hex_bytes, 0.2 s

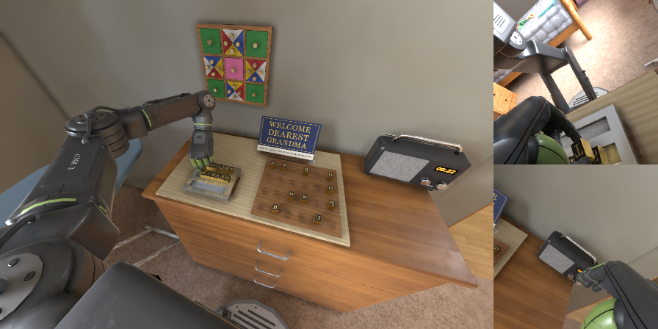R 445 186 176, 0 100 0, 40 0 92, 96, tips 15 -12 123, 21 106 124, 4 106 125, -13 107 122, -28 104 102. L -161 457 445, 2 100 0, 8 0 100, 11, tips 15 -28 124, 15 -63 125, 6 -45 63, -10 -43 56, -22 -42 51. Base. Head 24 45. Camera 539, 0 71 71, 100 0 0

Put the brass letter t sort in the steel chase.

8008008008008008000008008008008008008008008008008008008008008008008B784083680180597AFFF800800800800800800800800800800800800800800800800800800800800
